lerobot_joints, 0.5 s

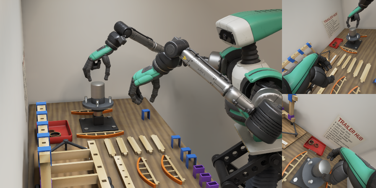R joints 102 28 -63 74 64 -84 29, 665 -110 1075, 0 1 -100, 98 21 0, 52, tips 15 15 125, 24 82 126, 7 82 125, -10 40 63, -21 39 57. L joints 114 79 -70 112 103 -79 27, 471 263 1114, -7 -25 -97, -97 25 1, 22, tips 15 -28 125, 21 -65 126, 4 -65 125, -13 -66 122, -27 -68 109. Torso joints 193. Base. Camera 497 1538 1541, -1 -95 -31, -100 0 2
{"right_j1.pos": 102.4, "right_j2.pos": 28.0, "right_j3.pos": -63.4, "right_j4.pos": 74.1, "right_j5.pos": 64.4, "right_j6.pos": -84.2, "right_j7.pos": 29.3, "right_grip.pos": 54, "right_thumb_x.pos": 15.0, "right_thumb_y.pos": 15.4, "right_thumb_z.pos": 125.0, "right_index_x.pos": 23.6, "right_index_y.pos": 82.1, "right_index_z.pos": 126.3, "right_middle_x.pos": 6.5, "right_middle_y.pos": 82.1, "right_middle_z.pos": 125.4, "right_ring_x.pos": -9.8, "right_ring_y.pos": 39.9, "right_ring_z.pos": 63.5, "right_little_x.pos": -21.2, "right_little_y.pos": 39.3, "right_little_z.pos": 57.4, "left_j1.pos": 114.0, "left_j2.pos": 78.9, "left_j3.pos": -70.5, "left_j4.pos": 111.9, "left_j5.pos": 103.5, "left_j6.pos": -79.5, "left_j7.pos": 27.5, "left_grip.pos": 23, "left_thumb_x.pos": 15.0, "left_thumb_y.pos": -28.4, "left_thumb_z.pos": 124.6, "left_index_x.pos": 21.0, "left_index_y.pos": -65.4, "left_index_z.pos": 125.5, "left_middle_x.pos": 3.9, "left_middle_y.pos": -65.4, "left_middle_z.pos": 125.4, "left_ring_x.pos": -12.5, "left_ring_y.pos": -65.9, "left_ring_z.pos": 121.5, "left_little_x.pos": -27.0, "left_little_y.pos": -68.3, "left_little_z.pos": 109.2, "t1.pos": 193.0, "forward.pos": 0.0, "left.pos": 0.0, "turn_left.pos": 0.0}

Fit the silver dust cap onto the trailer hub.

{"right_j1.pos": 105.5, "right_j2.pos": 33.0, "right_j3.pos": -61.0, "right_j4.pos": 89.5, "right_j5.pos": 68.3, "right_j6.pos": -93.4, "right_j7.pos": 38.6, "right_grip.pos": 83, "right_thumb_x.pos": 15.0, "right_thumb_y.pos": -0.8, "right_thumb_z.pos": 124.2, "right_index_x.pos": 23.5, "right_index_y.pos": 93.8, "right_index_z.pos": 125.0, "right_middle_x.pos": 6.0, "right_middle_y.pos": 94.1, "right_middle_z.pos": 125.0, "right_ring_x.pos": -9.8, "right_ring_y.pos": 40.0, "right_ring_z.pos": 65.7, "right_little_x.pos": -21.1, "right_little_y.pos": 39.4, "right_little_z.pos": 58.4, "left_j1.pos": 113.8, "left_j2.pos": 79.0, "left_j3.pos": -70.6, "left_j4.pos": 111.9, "left_j5.pos": 103.4, "left_j6.pos": -79.3, "left_j7.pos": 27.4, "left_grip.pos": 23, "left_thumb_x.pos": 15.1, "left_thumb_y.pos": -27.6, "left_thumb_z.pos": 124.5, "left_index_x.pos": 21.1, "left_index_y.pos": -65.7, "left_index_z.pos": 125.7, "left_middle_x.pos": 3.9, "left_middle_y.pos": -65.8, "left_middle_z.pos": 125.4, "left_ring_x.pos": -12.6, "left_ring_y.pos": -65.9, "left_ring_z.pos": 121.6, "left_little_x.pos": -27.0, "left_little_y.pos": -68.1, "left_little_z.pos": 109.2, "t1.pos": 194.4, "forward.pos": 0.0, "left.pos": 0.0, "turn_left.pos": 0.0}
